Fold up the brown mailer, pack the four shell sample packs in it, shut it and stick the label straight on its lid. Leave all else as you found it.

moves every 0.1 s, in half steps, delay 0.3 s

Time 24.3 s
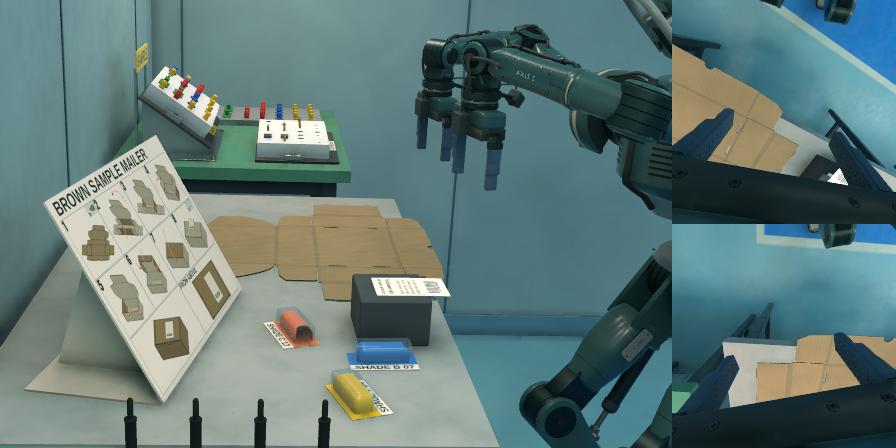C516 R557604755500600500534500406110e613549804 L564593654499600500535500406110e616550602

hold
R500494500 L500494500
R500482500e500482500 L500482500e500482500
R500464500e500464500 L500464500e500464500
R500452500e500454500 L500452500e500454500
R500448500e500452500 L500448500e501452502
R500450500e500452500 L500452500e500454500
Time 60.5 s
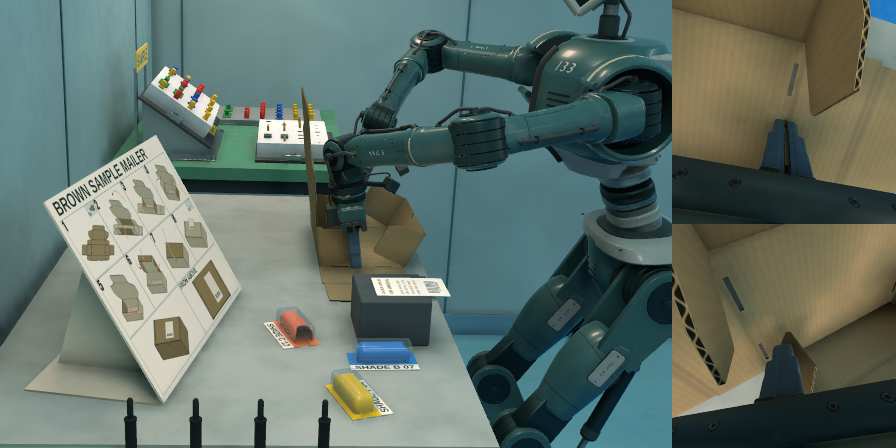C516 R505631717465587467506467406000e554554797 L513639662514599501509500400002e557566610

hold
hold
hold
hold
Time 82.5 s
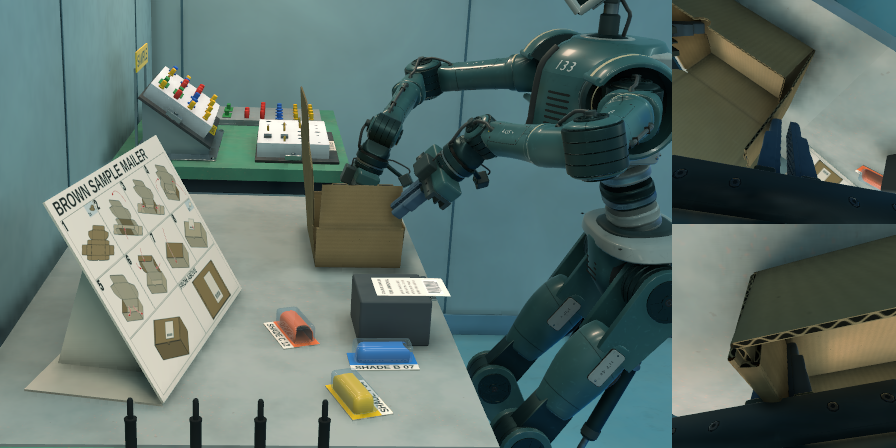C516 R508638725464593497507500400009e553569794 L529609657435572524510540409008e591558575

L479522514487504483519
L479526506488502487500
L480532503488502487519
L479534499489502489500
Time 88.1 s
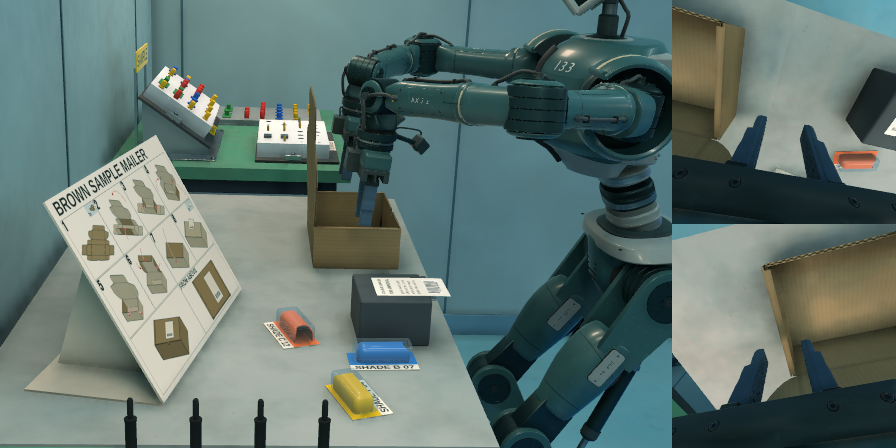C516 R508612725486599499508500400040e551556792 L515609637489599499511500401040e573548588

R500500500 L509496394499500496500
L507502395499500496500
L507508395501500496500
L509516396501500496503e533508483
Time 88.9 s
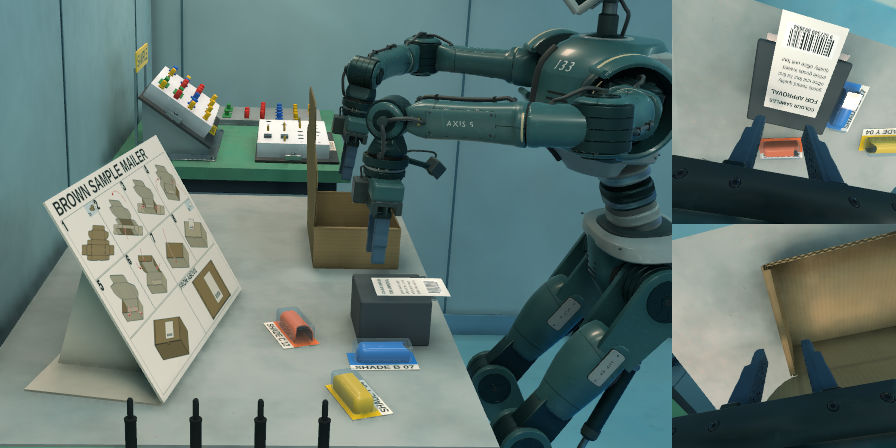C516 R508611725486599499507500400040e551555792 L519610590495600500510501401046e594551573

L511540410
L508526444499500498500
hold
L498500501
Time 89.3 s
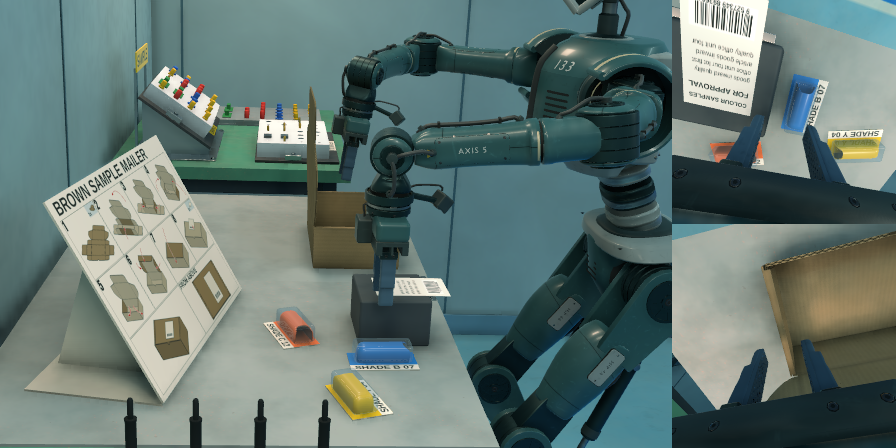C516 R508612725486599499507500400040e551555792 L521618569499600501510501401046e596554572

hold
L500506500
L501536502
L501568504500498500500
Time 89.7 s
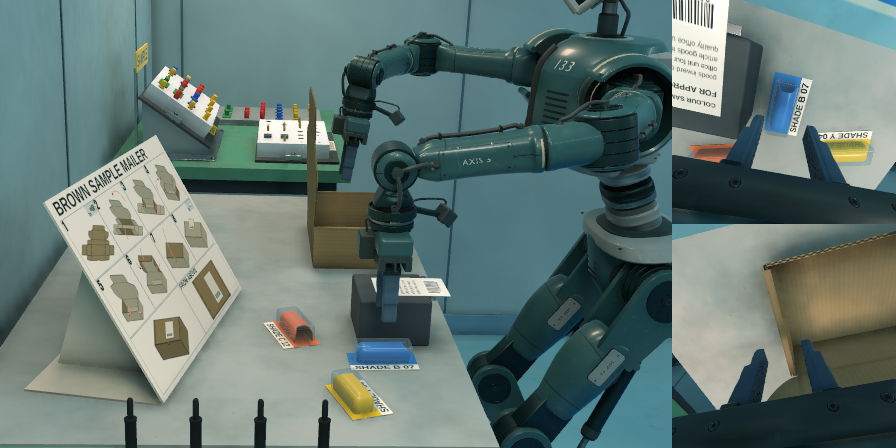C516 R508612725486599499507500400040e551555792 L522621564500600501510501401046e596555572

L501576504
L501562502500500500497
L501538502500500500496
L501518502e492500502
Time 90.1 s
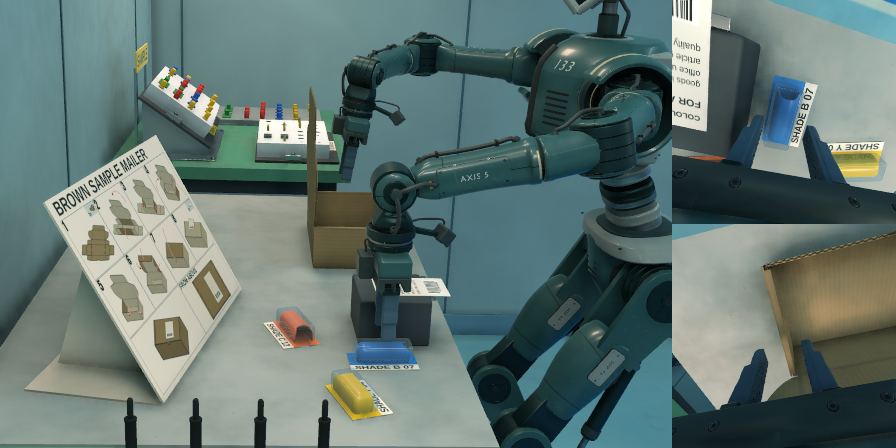C516 R508612725486599499507500400040e551555792 L522630564500600500511500401046e595557573

L500506500500500500497
hold
L500500500500500500497
hold
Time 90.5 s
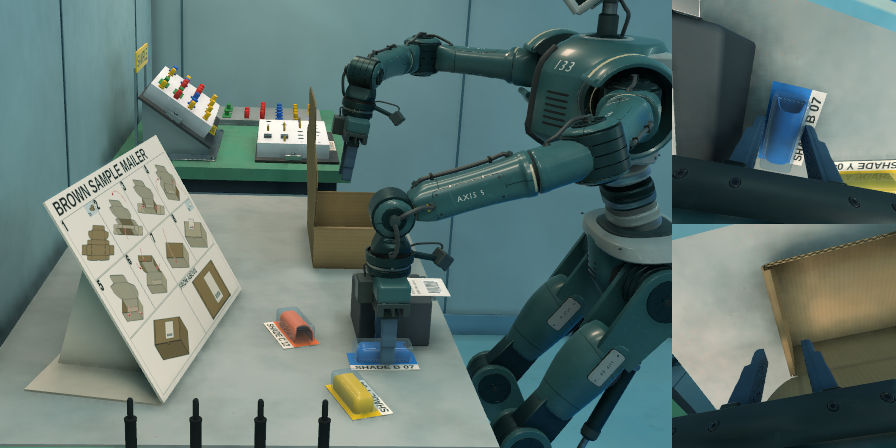C516 R508612725486599499507500400040e551555792 L522638565500600500511500401039e593560574

L500500500500500500497
hold
hold
L499456496
L500412494
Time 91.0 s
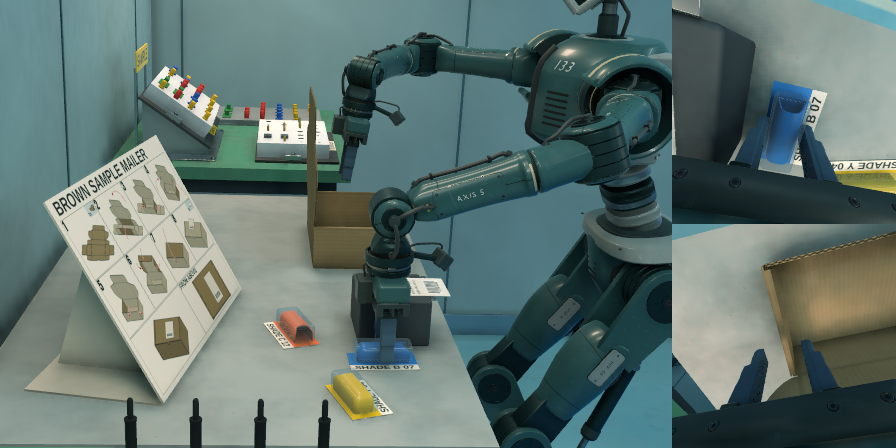C516 R508612725486599499507500400040e551556792 L522638565500600500511500401035e593560574

R500500500 L501392496
L501400498
L498408509
L498422523e504470501
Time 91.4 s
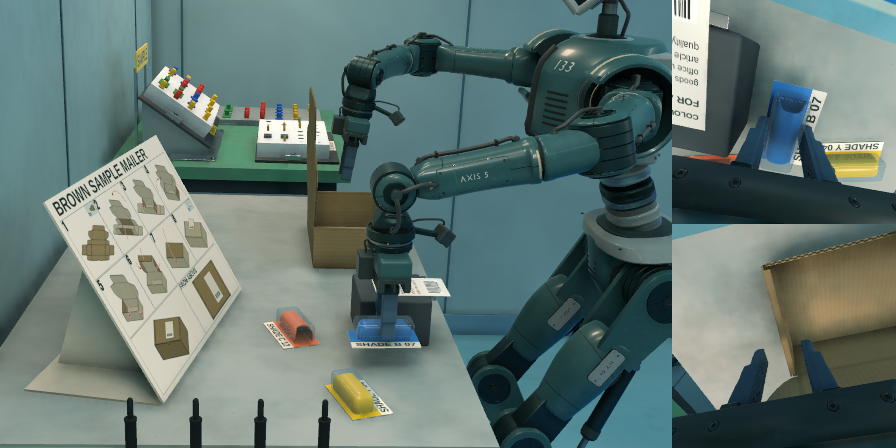C516 R508612725486599499507500400040e551556792 L522625564500600501511501401035e595557573

L500444546e504474501
L500466570e502488501
L498488587500502500500e497494503
L499498598e491494505
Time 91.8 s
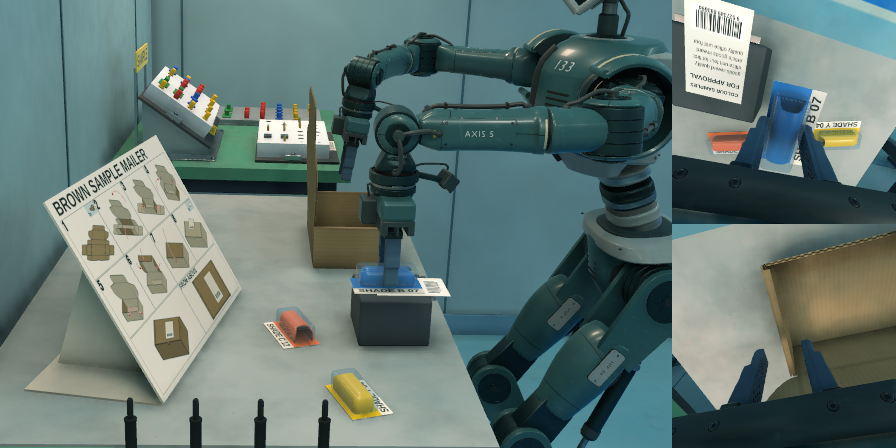C516 R508612725486599499507500400040e551556792 L522607567500600501511501401035e597551572

L499502604e483498507
L499502604e476500511
L498504602e467492517
L500502601e464490520
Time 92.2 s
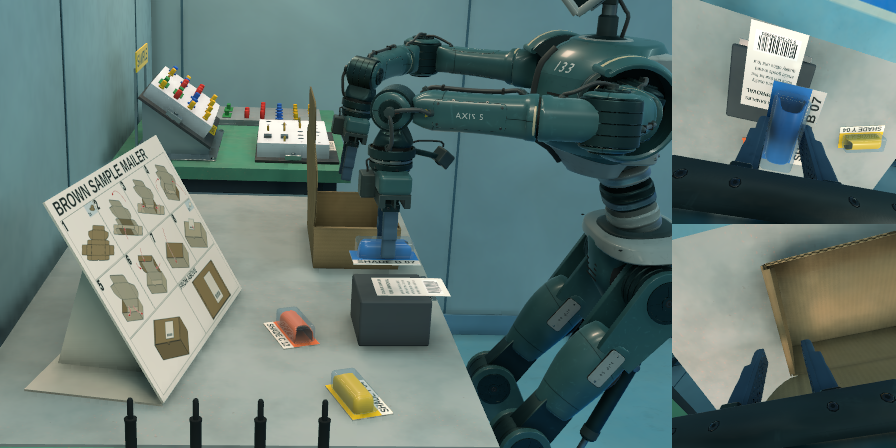C516 R508611725486599499508500400040e551556792 L522604587500600500510500401035e596549573

L499500604
L501502603
L499502604500502500500
L498502602
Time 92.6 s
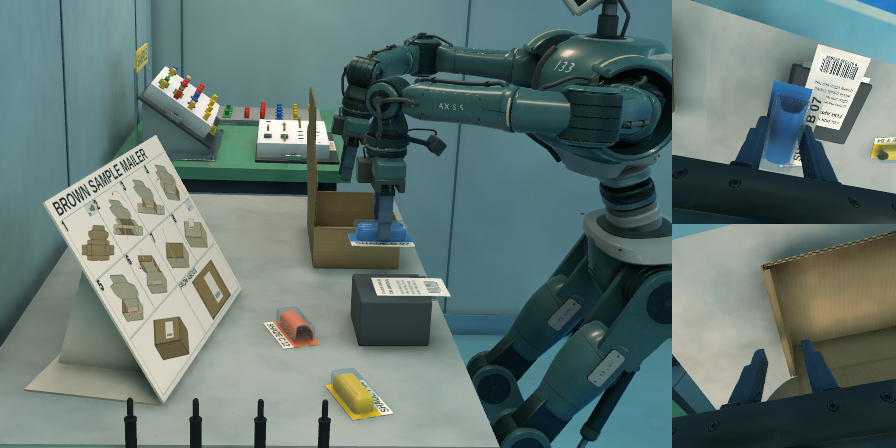C516 R508612725486599499507500400040e551556792 L521604609500600500510500401035e590548576

L500502601
L500502601502502499500e448488547
L499502604
L498500602
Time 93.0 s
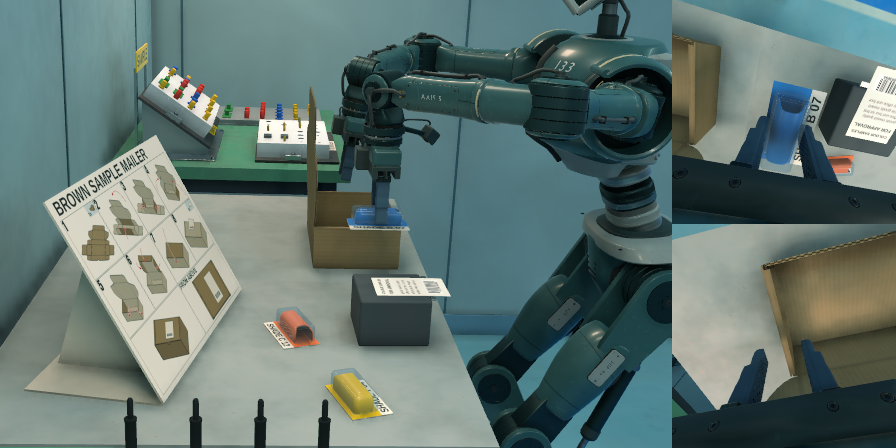C516 R508612725486599499507500400040e551556792 L521605632500600500509500400035e580547582

L498502602
L498502602
L499502604e453494573
L499502596e461490570
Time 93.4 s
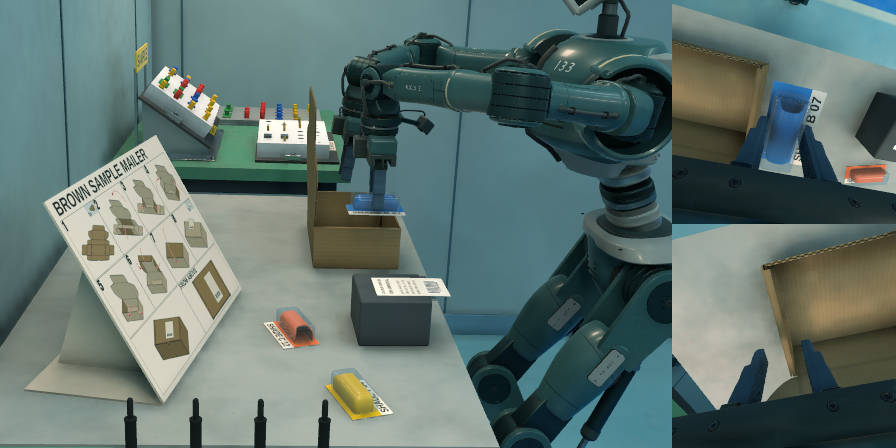C516 R508612725486599499507500400040e551556792 L521605654500600500509500400035e568545594

L499500558
L501500518
hold
hold
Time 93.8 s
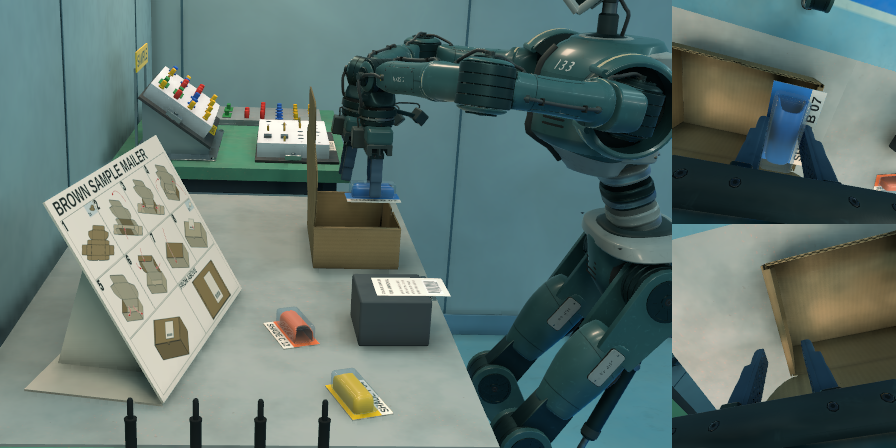C516 R508612725486599499507500400040e551555792 L520606675500600500509500400035e558544609

L477532500500502500500
L458564499
L463584500
L477586498
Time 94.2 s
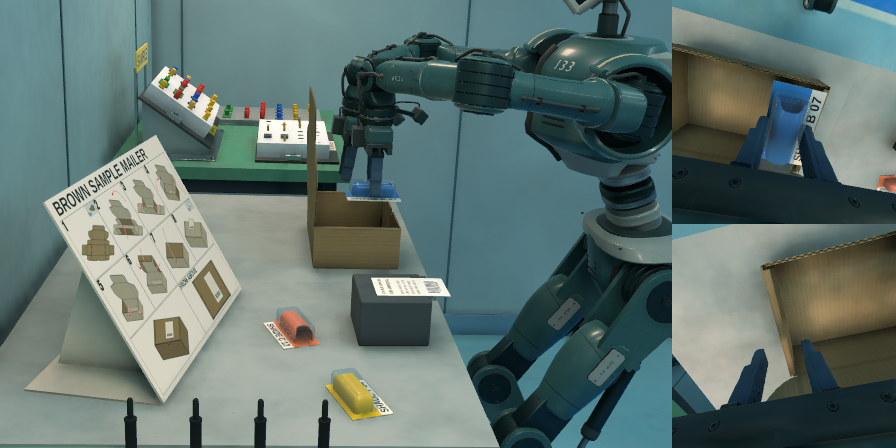C516 R508612725486599499507500400040e551555792 L520606676500600501508501400035e557544611

L489582499
L494572500e494530510
L498562501
L500550500
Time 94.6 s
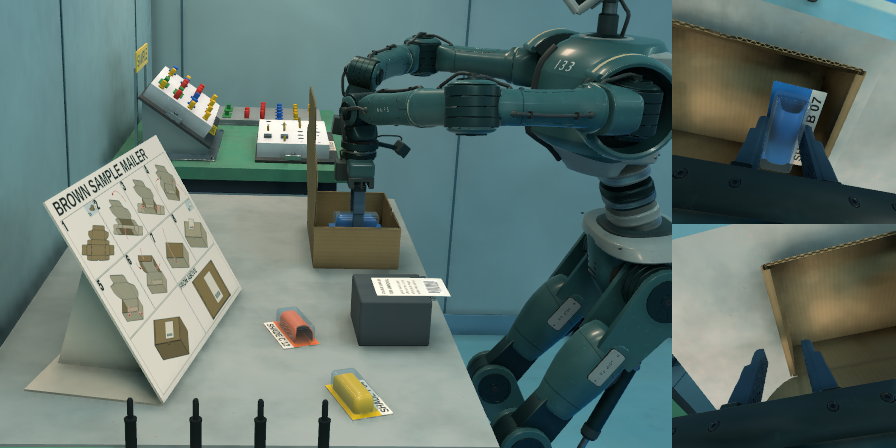C516 R508612725486599499507500400040e551555792 L513624675500600500508500400035e555553615

L500530500
hold
hold
R523476502 L502500499500500500511
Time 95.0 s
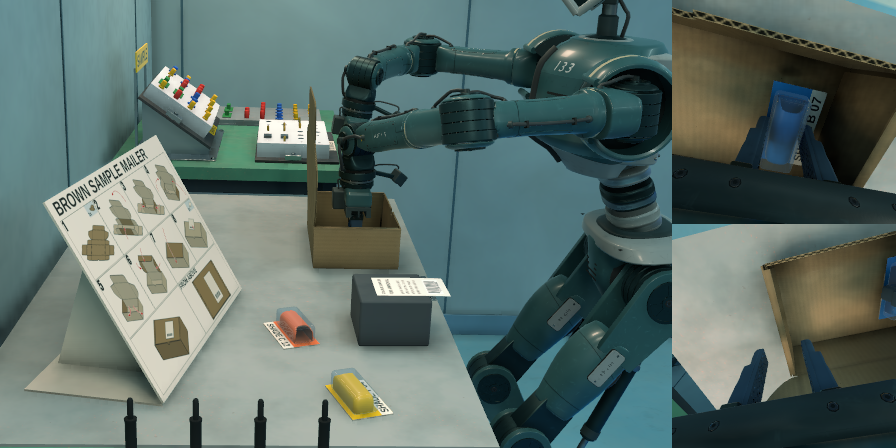C516 R508612725486599499507500400040e551556792 L512637675500600500508500400035e554560617

R549452504 L502494499
R557442503 L502462499
R552448503 L504426499
R534468503 L506410500
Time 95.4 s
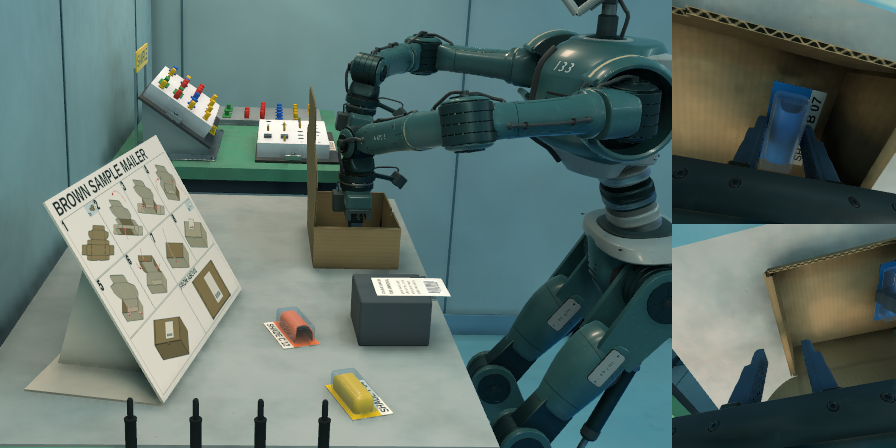C516 R511608725486599499508500400040e551555792 L512637675500600500508500400042e554560617

L513410503e507452488
R500500500501500498500 L523414502e509450487
L529424501e511454487
L523454500
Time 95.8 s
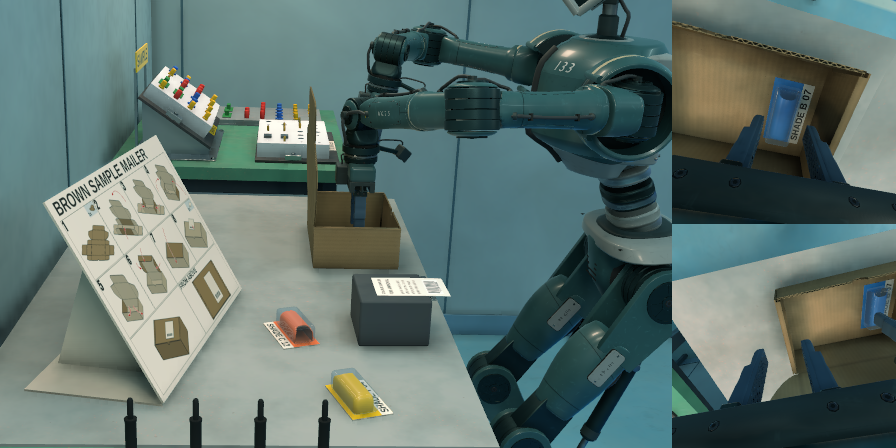C516 R520599725486599499508500400040e554550797 L514621676499600500508500400046e555554614

L508484500
hold
hold
hold
